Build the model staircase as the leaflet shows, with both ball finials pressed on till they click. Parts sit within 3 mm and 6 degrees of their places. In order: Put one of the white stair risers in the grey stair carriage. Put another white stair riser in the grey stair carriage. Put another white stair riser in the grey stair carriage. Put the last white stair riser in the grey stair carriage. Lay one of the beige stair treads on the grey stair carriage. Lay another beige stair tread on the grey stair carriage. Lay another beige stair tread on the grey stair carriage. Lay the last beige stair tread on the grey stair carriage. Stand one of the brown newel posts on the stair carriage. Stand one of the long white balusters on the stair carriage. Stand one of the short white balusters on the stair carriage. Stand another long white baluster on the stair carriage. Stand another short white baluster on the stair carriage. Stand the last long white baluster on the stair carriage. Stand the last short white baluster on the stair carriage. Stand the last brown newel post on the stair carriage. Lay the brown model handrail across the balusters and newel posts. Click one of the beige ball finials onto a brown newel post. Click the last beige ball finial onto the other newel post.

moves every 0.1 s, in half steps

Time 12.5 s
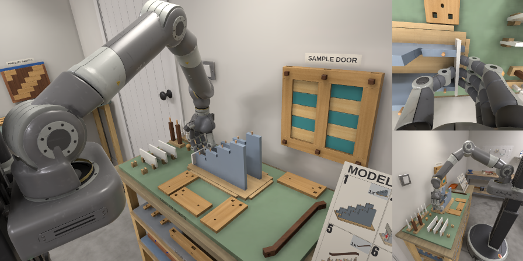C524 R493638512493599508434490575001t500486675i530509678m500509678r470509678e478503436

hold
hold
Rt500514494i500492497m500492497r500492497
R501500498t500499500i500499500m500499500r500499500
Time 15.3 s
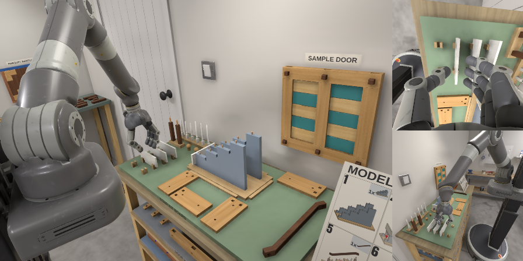C524 R427630519507600506575490566032t500472675i530526678m500526678r470526678e416488447

R500516500
R500510500
R500506500
hold
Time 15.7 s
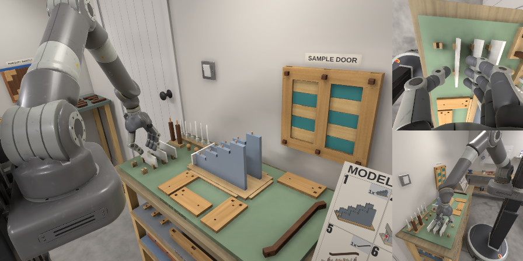C524 R427632519507600506575490566032t500472675i530526678m500526678r470526678e416490448

hold
hold
R502510501t500504500i500495500m500495500r500495500
R502522501
R502528501i500495500m500495500r500495500
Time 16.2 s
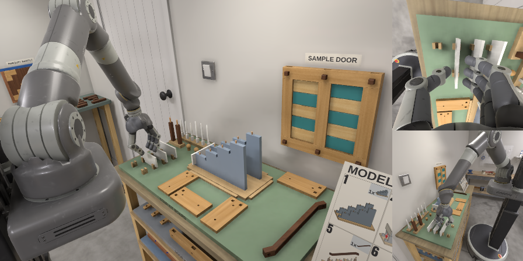C524 R428635519507600506575490566026t500474675i530523678m500523678r470523678e416492449

R502526501t500504500i500495500m500495500r500495500
R500520500i500495500m500495500r500495500
R501516498t500504501i500495500m500495500r500495500
R500508500t500504501i500495500m500495500r500495500
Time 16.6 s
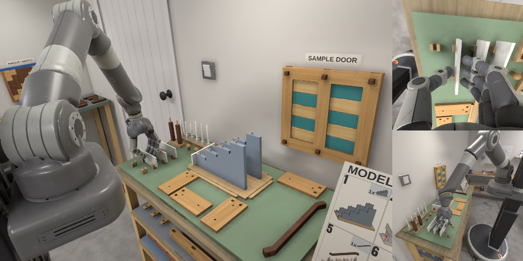C524 R428640519507600506575490566017t500478675i530518678m500518678r470518678e416495451

R500504500t500504500i500495500m500495500r500495500
Rt500505500i500495500m500495500r500495500
Rt500505500i500495500m500495500r500495500
Rt500505500i500495500m500495500r500495500
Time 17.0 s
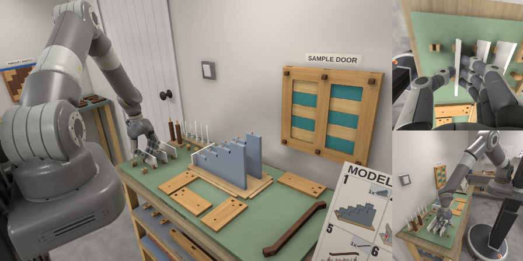C524 R428640520507600506575490566006t500483676i530512678m500512678r470512678e416496452

Rt500505500i500495500m500495500r500495500
Rt500506498i500497499m500497499r500497499
Rt500517492i500492496m500492496r500492496
Rt500527485i500487493m500487493r500487493
Rt500529484i500485493m500486493r500486493
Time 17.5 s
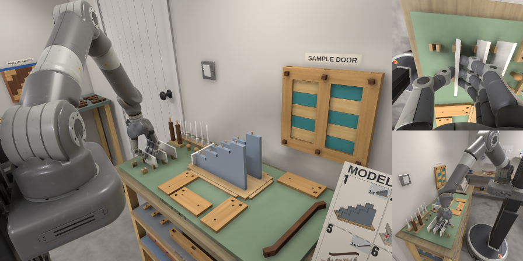C524 R428640520507600506575490566002t500485676i530510678m500510678r470510678e416496452

Ri500484493m500485493r500485493
hold
R500496500
R500484500
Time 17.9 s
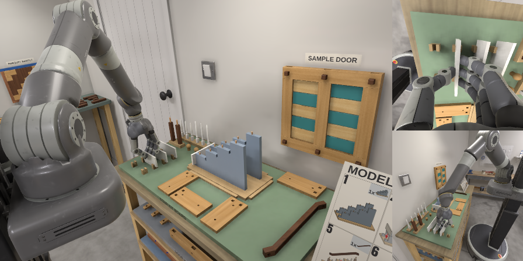C524 R428640520507600506575490566001t500486675i530510678m500509678r470509678e416495452

R501470498500498500500
R502452497500494500500
R507438498497488500500
R526422495497472500500
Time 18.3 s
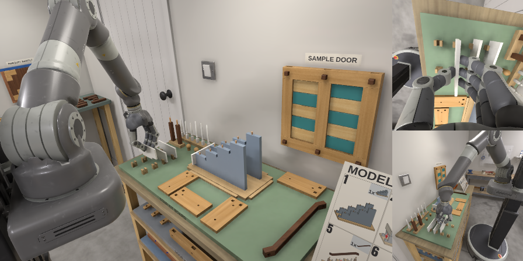C524 R429628519507600506569491572001t500486675i530509678m500509678r470509678e418489448

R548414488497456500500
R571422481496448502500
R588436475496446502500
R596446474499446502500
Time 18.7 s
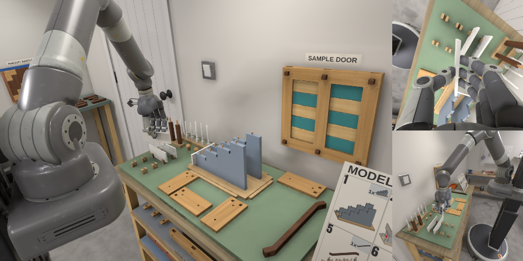C524 R445612515503600507535492593001t500486675i530509678m500509678r470509678e432478438

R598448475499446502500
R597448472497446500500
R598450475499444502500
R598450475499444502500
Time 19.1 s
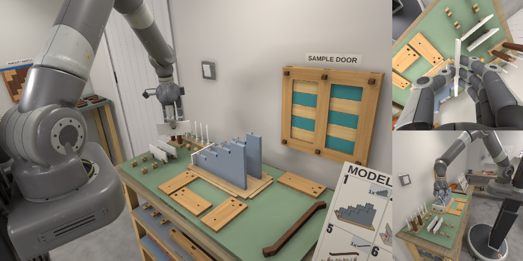C524 R467600509500600507493493600001t500486675i530510678m500510678r470509678e448472428

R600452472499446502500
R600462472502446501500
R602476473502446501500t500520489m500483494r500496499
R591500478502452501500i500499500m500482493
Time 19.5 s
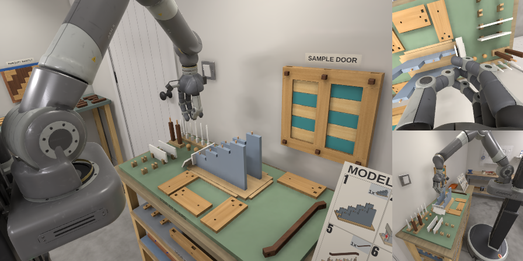C524 R490593503496600507454492589000t500495672i530494671m500511678r470495671e461472420

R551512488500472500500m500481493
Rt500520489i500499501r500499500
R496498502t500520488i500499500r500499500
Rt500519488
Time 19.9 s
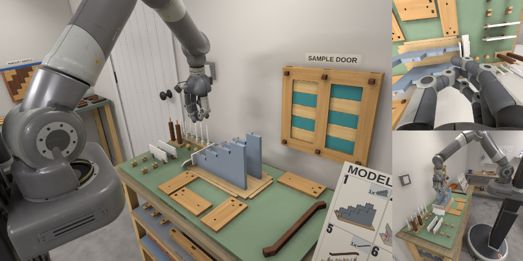C524 R493594502495600507447492585000t500496672i530494672m500512678r470494672e465474419

R503500500500500500500t500514491i500501501m500483494r500501501
Rt500508495i500504503m500486496r500504503
Rt500502498i500507504m500490498r500507504
Rt500498499i500508504m500493498r500508504
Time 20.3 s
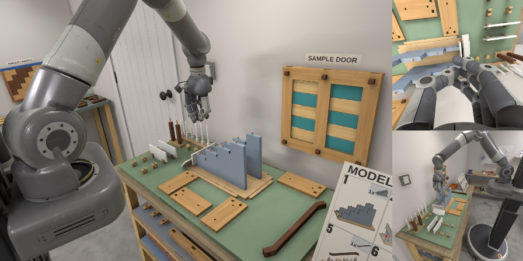C524 R493594502495600507447492585000t500493673i530498675m500511679r470498675e466474419

Rt500496500i500509503m500497499r500509503
Rt500488501i500516503m500508500r500516503
Rt500481502i500519502m500515500r500519502
Rt500482502i500519501m500517500r500520501
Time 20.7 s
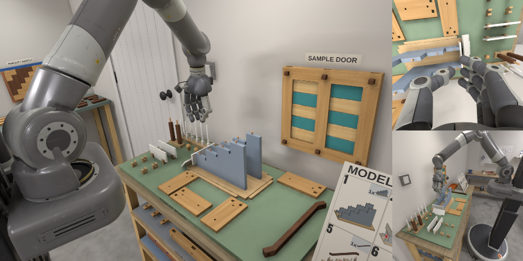C524 R493594502495600507447492585017t500479675i530515678m500519678r470516678e465474419

Ri500513500
Rm500505500r500507500
Rt500498500
hold
Rt500501500
Rm500499500
hold
Rt500501500
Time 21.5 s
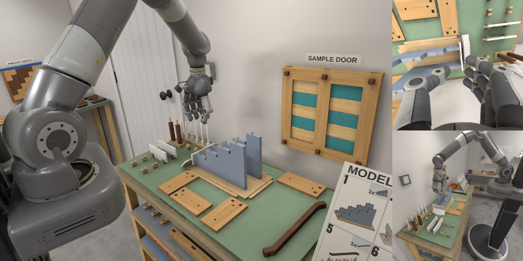C524 R493594502495600507447492585031t500472676i530525678m500526678r470525678e465474419

hold
Rt500495502i500509503m500505501r500509503
Rt500477507i500529506m500523505r500529506
Rt500458506i500563500m500545504r500562499
Rt500445499i500585479m500554499r500585479
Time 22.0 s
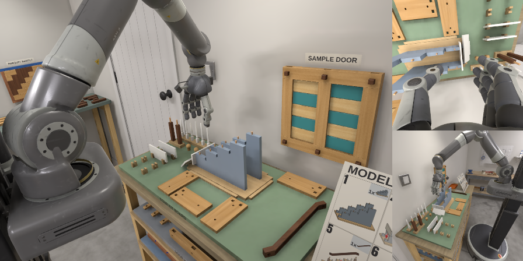C524 R493594502495600507447492585090t500445683i530570684m500558684r470569683e465474419

Ri500568474m500543495r500567475
hold
Rt500484495i500513490m500509497r500514489
Rt500491497i500505496
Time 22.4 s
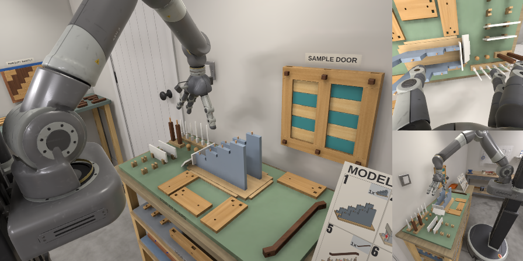C524 R493594502495600507447492585153t500410677i530623659m500590679r470622659e465474419

Rt500496498m500500499
R500488500
R500472500r500501499
R499470502500496500500
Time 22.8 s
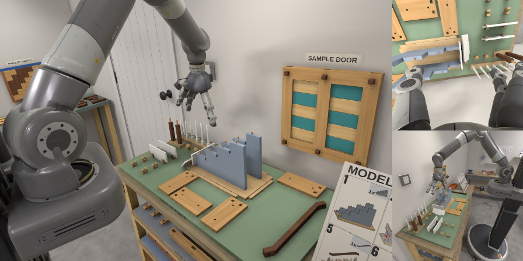C524 R493591502495600507447492584153t500408676i530624657m500590678r470624657e465473418

R496482505500492500500
R494504508500482497500
R490522510500470497500
R486534512498460496500
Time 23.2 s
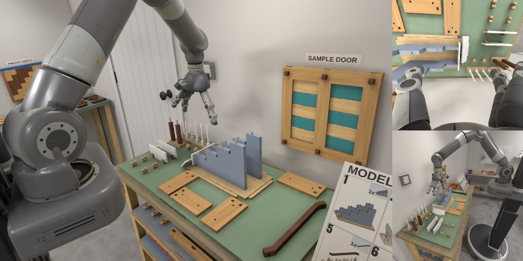C524 R492592504496600505433493573153t500408676i530625657m500590678r470625657e465474419

R487540515499452494500
R485542517499448494500
R484542515499446494500
R485544514499446494500
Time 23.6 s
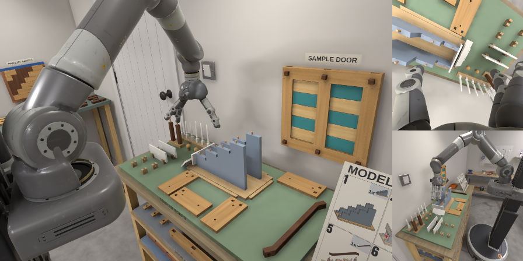C524 R488602507498600503408497540153t500408676i530625657m500590678r470625657e468479424

R485544514498446496500
R485542517498446496500
R485542517498448496500
R485544514498448496500
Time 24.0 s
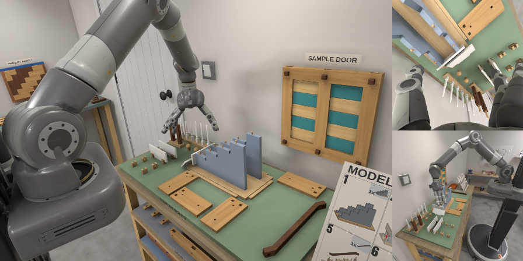C524 R485612511500600500400500499153t500408676i530625657m500590678r470625657e470486429

R488544513497446498500
R489544512497446498500
R490546510497448498500
R491546508497448498500
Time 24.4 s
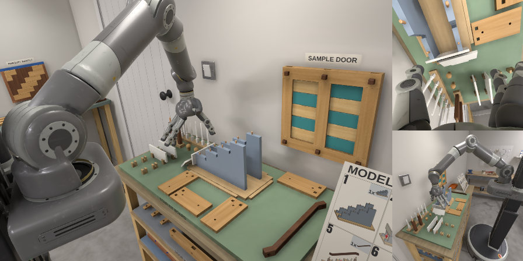C524 R483622513502600498409501458153t500408676i530625657m500590678r470625657e472494435

R492546507497448498500
R495552504498458499500
R498558503498474499500
R499552502498488499500
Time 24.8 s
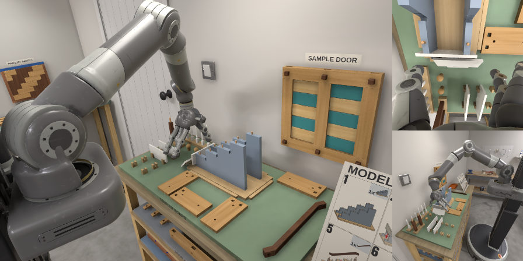C524 R482634514504600496424501434153t500408676i530625657m500590678r470625657e474503439

R500538500500496500500
R500520500
R501510498
R500506500
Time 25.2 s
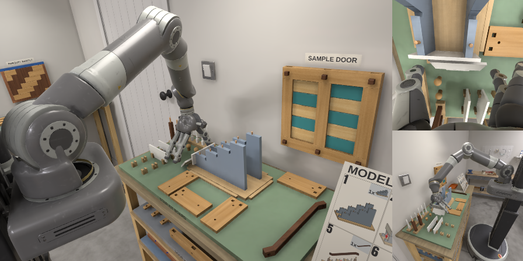C524 R482639514504600496425501434153t500408676i530625657m500590678r470625657e474507441

R500504500
hold
hold
R498506499t500502500m500498500
R498512499499500502500t500503501i500499501m500494502r500499501
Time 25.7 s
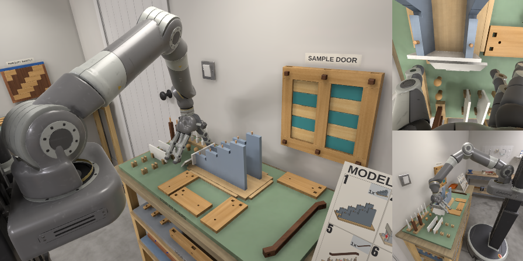C524 R482640514504600497425501434153t500409676i530625657m500589678r470625657e474507441

R498520499t500501500i500500499m500499500r500501500
R498524499
R498524499i500501499m500501499
R501520498r500499501
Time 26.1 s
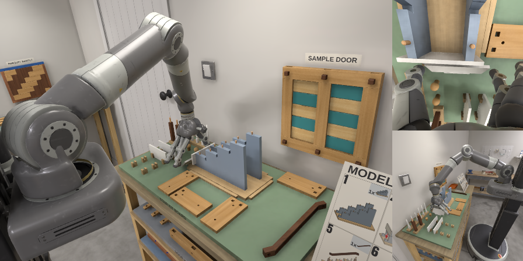C524 R481645514503600496425500434153t500410676i530624657m500588678r470625657e475511442

R501516498
R501512498
R500506500
hold
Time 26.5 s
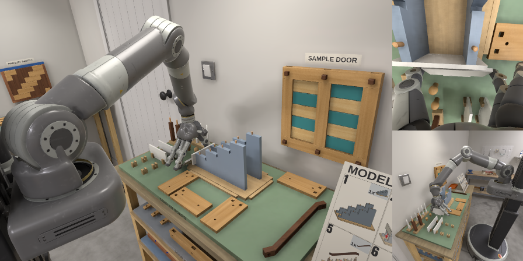C524 R482647514503600496425500434153t500410676i530625657m500587678r470624657e475513443

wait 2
Rt500505500m500495500
hold
Rt500505500m500495500
Rt500503500m500495500
Rt500503500m500495500
Rt500503500m500495500
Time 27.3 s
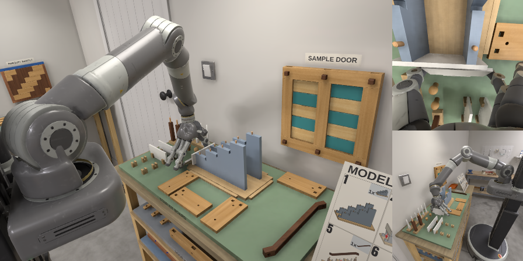C524 R482647514503600496425500434139t500417676i530625657m500578678r470624657e475513443

Rt500503500m500499500
Rt500504501i500498502m500491502r500499501
Rt500511503i500493506m500479503r500495504
Rt500517504i500493506m500469503r500491507
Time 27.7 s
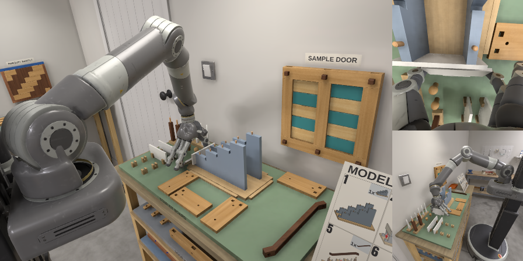C524 R482647514503600496425500434135t500417676i530621660m500576678r470621660e475513443

Ri500492506m500472503r500492507
Rt500520503i500492506m500471502r500492506
Ri500492506r500492506
Ri500492505r500492505
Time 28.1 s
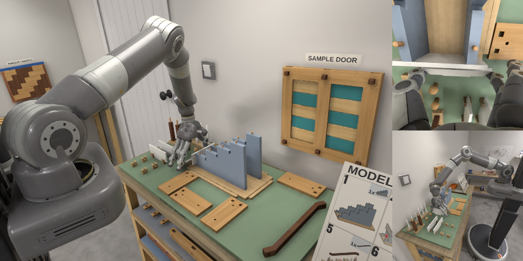C524 R482647514503600496425500434134t500418676i530612667m500575678r470611668e475513443

Rt500519503i500492505r500492505
Ri500492505r500493504
Ri500492505r500492504
Ri500492504r500494503
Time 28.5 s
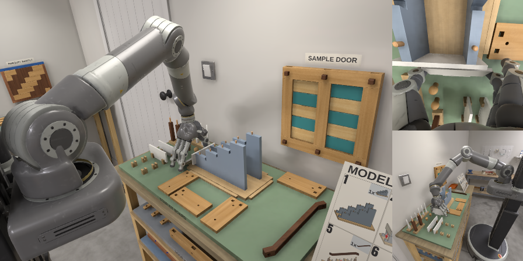C524 R482647514503600496425500434134t500418676i530602673m500576678r470602673e475513443

Rr500494503
Ri500496502r500494503
Ri500496502
hold
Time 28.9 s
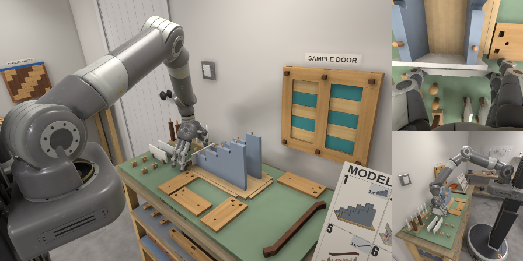C524 R482647514503600496425500434134t500418676i530596676m500575679r470596676e475513443

hold
R500488500
R500476500
R500464500
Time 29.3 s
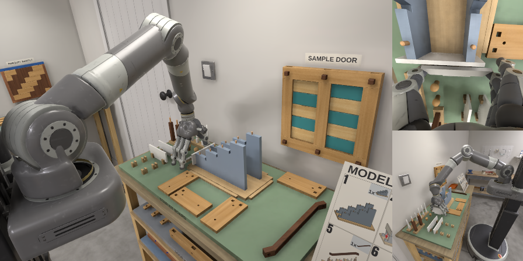C524 R482644514503600496425500434134t500419676i530595677m500575678r470595676e475511442

R500454500498500499500
R499436502495500496500
R499426502489500492500
R500434500480500483500
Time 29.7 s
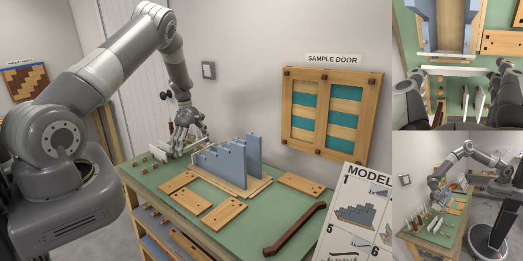C524 R482630514508599490425500434134t500419676i530595677m500575678r470595676e471503441

R503450500472500477500
R503456502469500475500
R506456499470500473500
R509458494470500473500
